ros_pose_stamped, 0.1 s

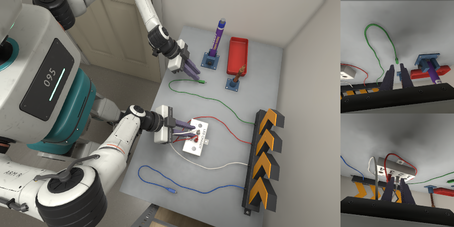R 542 8 66, 75 13 -64, -16 99 0, 21. L 530 282 57, 64 -1 -77, 1 100 0, 21. Camera 498 -187 749, -7 35 -93, 98 17 -1
right_pose: {position: {x: 0.5418, y: 0.0084, z: 0.0659}, orientation: {x: -0.073, y: 0.904, z: 0.036, w: 0.421}}
right_gripper: {position: 0.0206}
left_pose: {position: {x: 0.5298, y: 0.2820, z: 0.0575}, orientation: {x: 0.007, y: 0.941, z: -0.001, w: 0.339}}
left_gripper: {position: 0.0206}

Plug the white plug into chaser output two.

right_pose: {position: {x: 0.5100, y: 0.0036, z: 0.0859}, orientation: {x: -0.073, y: 0.904, z: 0.036, w: 0.421}}
left_pose: {position: {x: 0.5499, y: 0.2811, z: 0.0414}, orientation: {x: 0.011, y: 0.939, z: -0.002, w: 0.343}}
